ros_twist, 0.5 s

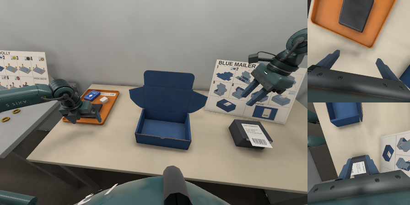R 509 -302 238, 0 22 -97, 100 2 1, 40. L 431 382 86, 16 5 -99, 22 -97 -1, 110. Base. Camera 112 11 534, 73 10 -67, 14 -99 0

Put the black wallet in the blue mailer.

right_twist: {linear: {x: -0.001, y: 0.001, z: -0.002}, angular: {x: 0.00, y: 0.00, z: 0.00}}
right_gripper: {position: 0.040}
left_twist: {linear: {x: 0.000, y: 0.000, z: 0.000}, angular: {x: 0.00, y: 0.00, z: 0.00}}
left_gripper: {position: 0.110}
cmd_vel: {linear: {x: 0.039, y: 0.102}, angular: {z: -0.100}}
